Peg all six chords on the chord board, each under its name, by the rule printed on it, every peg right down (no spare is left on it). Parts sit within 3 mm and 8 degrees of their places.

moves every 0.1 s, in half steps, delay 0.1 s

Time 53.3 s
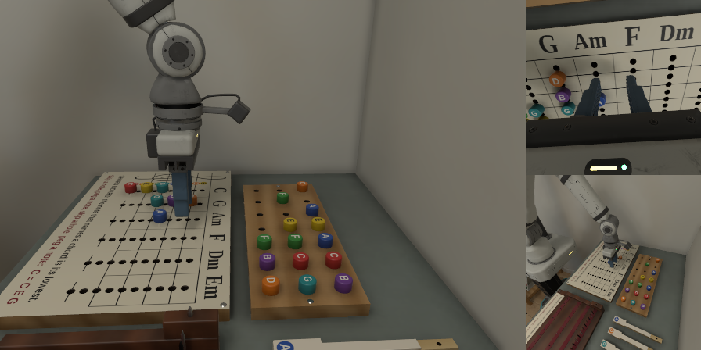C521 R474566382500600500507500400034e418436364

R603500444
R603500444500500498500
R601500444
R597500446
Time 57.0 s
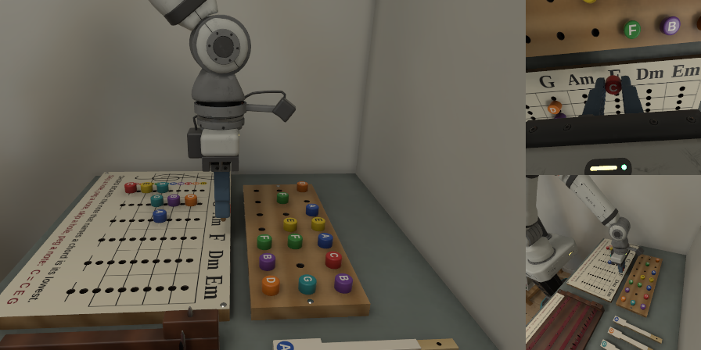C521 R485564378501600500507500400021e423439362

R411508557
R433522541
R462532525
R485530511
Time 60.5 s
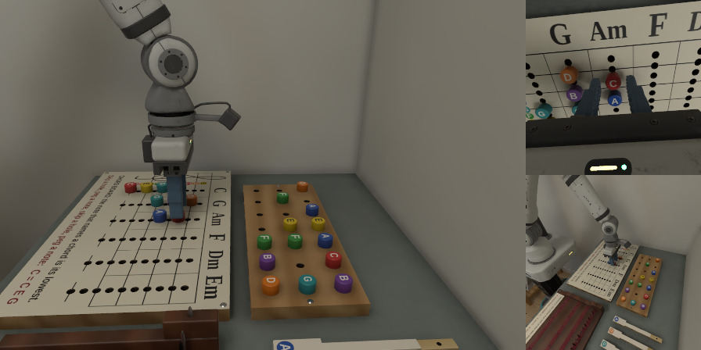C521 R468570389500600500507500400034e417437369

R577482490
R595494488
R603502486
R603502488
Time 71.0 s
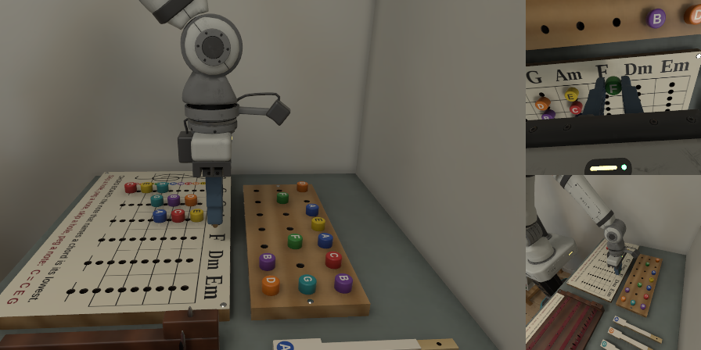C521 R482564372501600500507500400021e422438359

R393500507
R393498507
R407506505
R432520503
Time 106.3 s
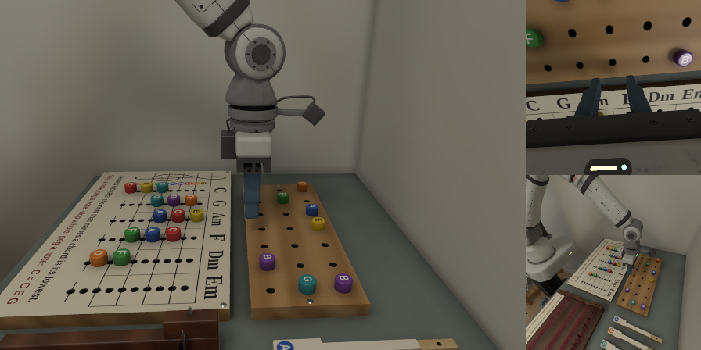C521 R500566384500600500507500400034e432447366

R594502552
R577502544
R552512530
R531518519
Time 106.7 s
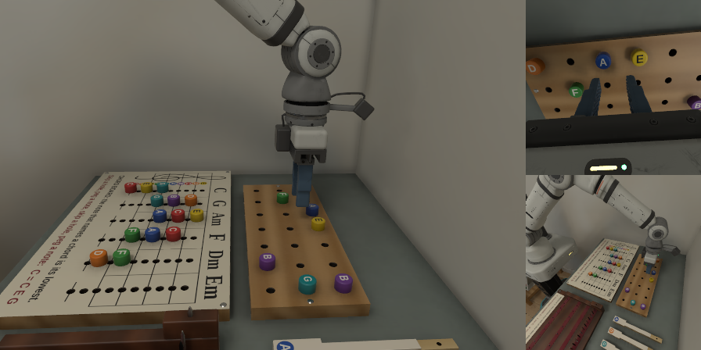C521 R519567395500600500507500400034e442461371

R513516507
hold
R500500500
hold
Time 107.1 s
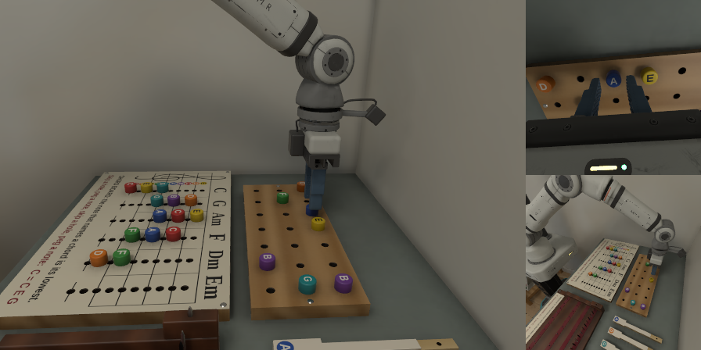C521 R523569397500600500507500400034e445466373

hold
R502512498
R502524498
R500526498
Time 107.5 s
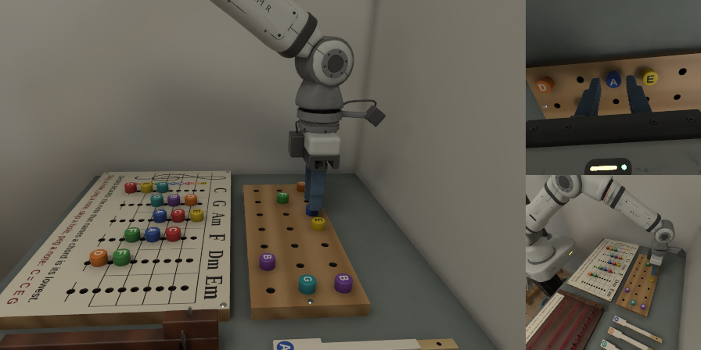C521 R523571397500600500507500400034e445466373

R500516500
R498506500
hold
R500500500
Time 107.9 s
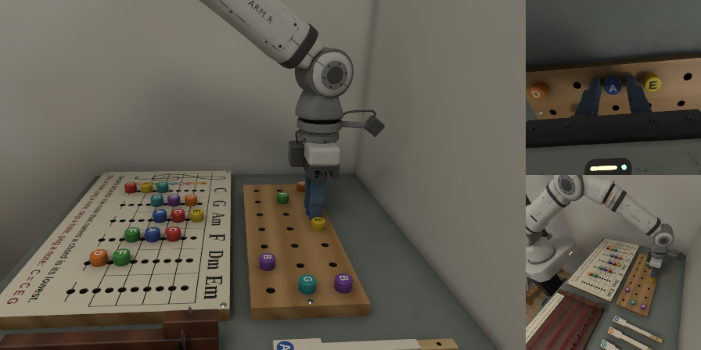C521 R523574397500600500507500400034e447468373

R500498500500500500478
R500500500
hold
hold
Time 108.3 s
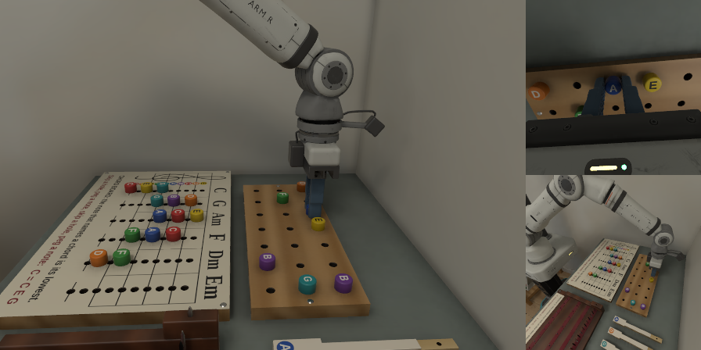C521 R523574397500600500507500400022e447468373

R500498500
R500484500
R498470500
R490454495
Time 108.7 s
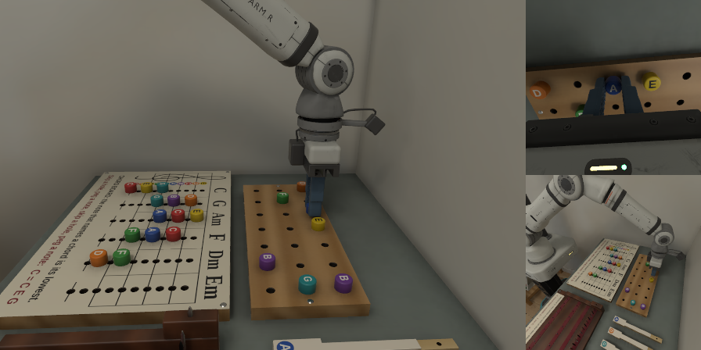C521 R523572397500600500507500400021e446468373

R477450486
R452460468
R426480452
R410494445
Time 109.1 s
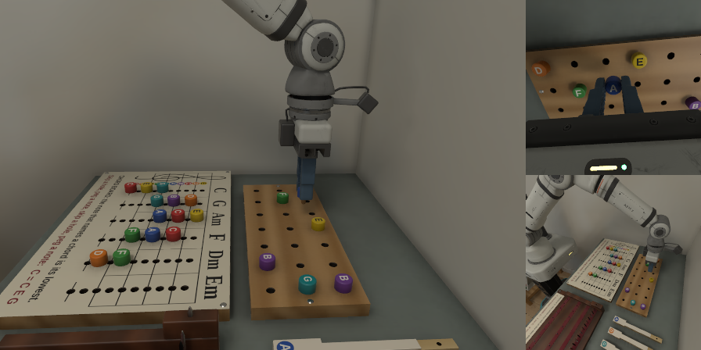C521 R517564393500600500507500400021e441459371

R406498444
R406500442
R406500442
R408498442
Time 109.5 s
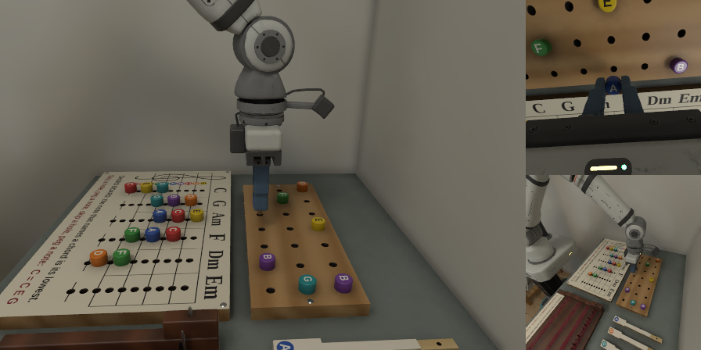C521 R498564381501600501507500400021e431446365

R408498442
R408500442
R408500444
R408498444
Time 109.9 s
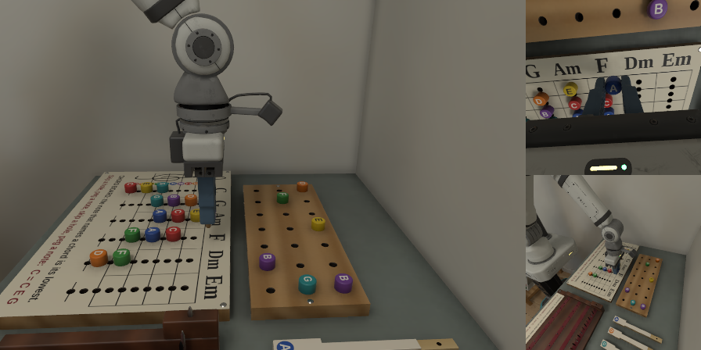C521 R480564370501600500507500400021e420437359

R412500447
R429514456
R452528470
R477532484
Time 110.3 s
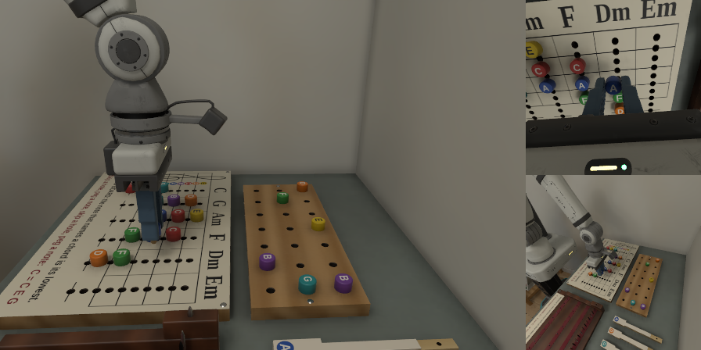C521 R464566361501600500507500400021e411431354

R490526495
R498514500
R500506500
hold
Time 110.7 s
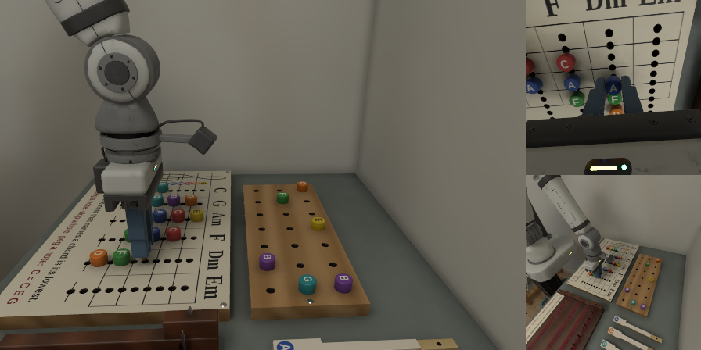C521 R462570359500600500507500400021e414432354

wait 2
R500502500
R500506500
R500510500
R500512500
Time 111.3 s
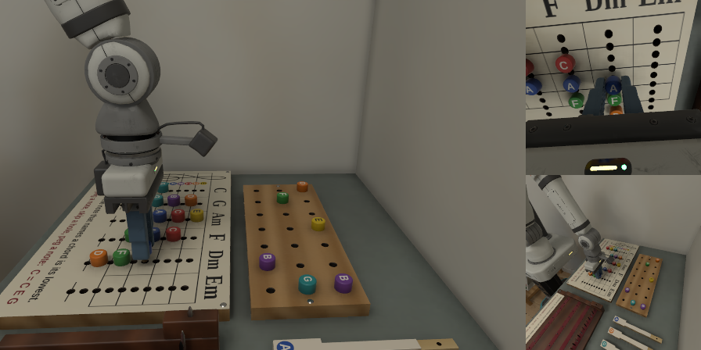C521 R462571359500600500507500400021e414433354

R500512500
R500512500
R500512500
R500510500
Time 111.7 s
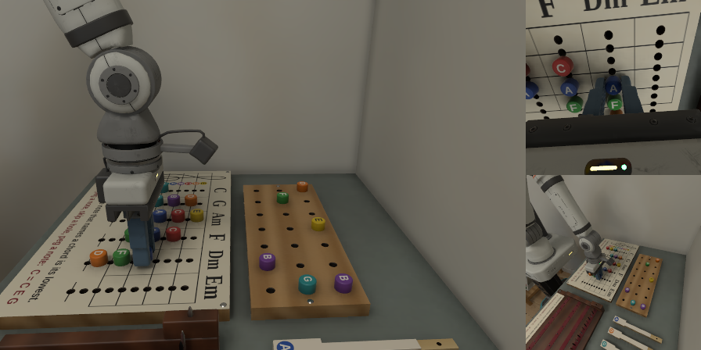C521 R462573359500600500507500400021e416434354

R500506500
hold
hold
R500500500
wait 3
R500500500500500500513
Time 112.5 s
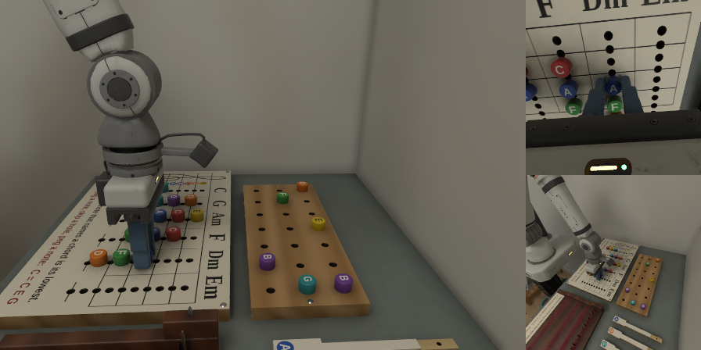C521 R462574359500600500507500400021e417434354

hold
hold
hold
R500494500
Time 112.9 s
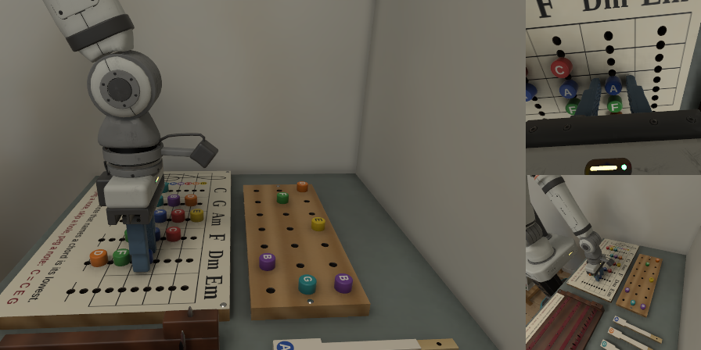C521 R462574359500600500507500400034e417434354

R500478500
R506464502
R523460510
R547468520
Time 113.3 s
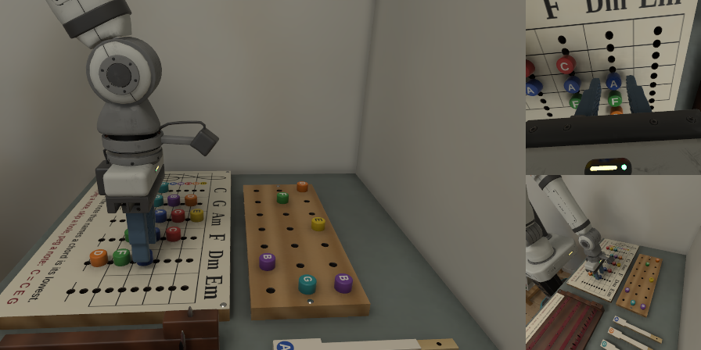C521 R463570360500600500507500400034e414433354

R572482530
R589494537
R597500540
R597502540
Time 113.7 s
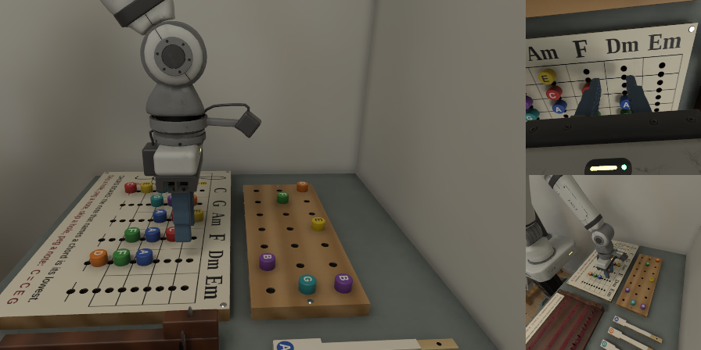C521 R478566366500600500507500400034e418435356

R595502540
R595500540
R597500538
R597500540
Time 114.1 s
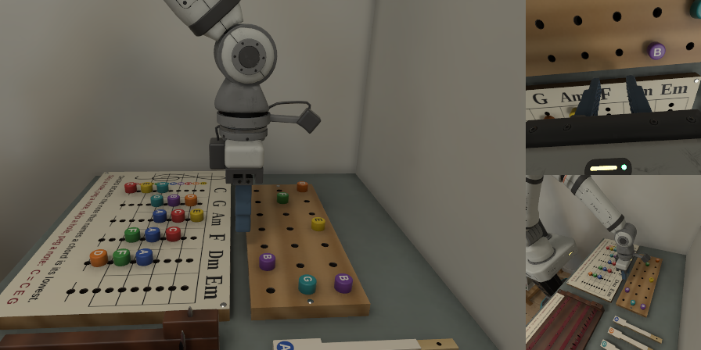C521 R497566373500600500507500400034e429443360

R597500540
R591500537
R582500533
R566506527
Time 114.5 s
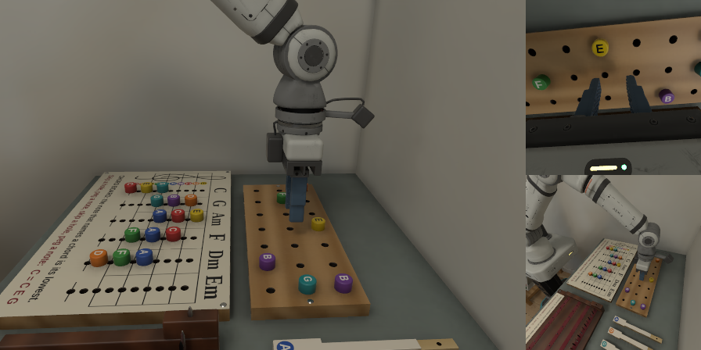C521 R516566381500600500507500400034e439455364

R545516520
R525520510
R510514505
hold
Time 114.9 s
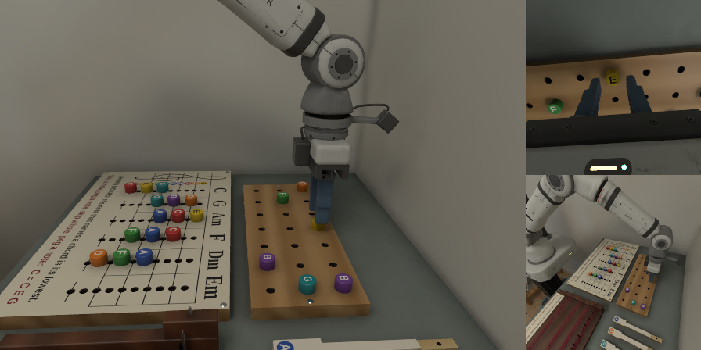C521 R524569384500600500507500400034e446463366

hold
hold
R498512498
R498524498
